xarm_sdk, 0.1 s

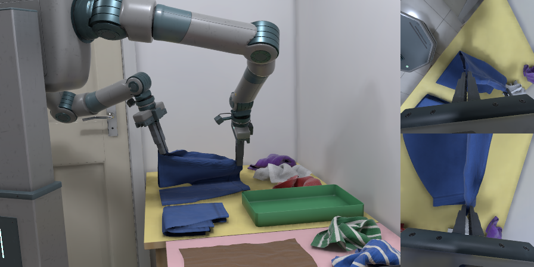R 568 -462 854, 32 15 -93, 84 40 36, 8. L 411 -219 925, 20 -21 -96, 94 -23 24, 4. Base. Camera -1091 -914 1267, 93 34 -17, 33 -94 -5
right.set_servo_cartesian([567.7, -461.6, 853.5, 159.0, 0.2, 115.2])
right.set_gripper_position(55)
left.set_servo_cartesian([410.7, -219.3, 924.8, 165.7, 8.9, 74.0])
left.set_gripper_position(25)
base.move(0.0, 0.0, 0.0)

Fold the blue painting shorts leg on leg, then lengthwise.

right.set_servo_cartesian([557.3, -467.7, 844.0, 157.0, -0.2, 115.2])
right.set_gripper_position(47)
left.set_servo_cartesian([393.2, -228.1, 902.7, 164.0, 9.5, 70.3])
left.set_gripper_position(5)
base.move(0.1, 0.0, 0.0)
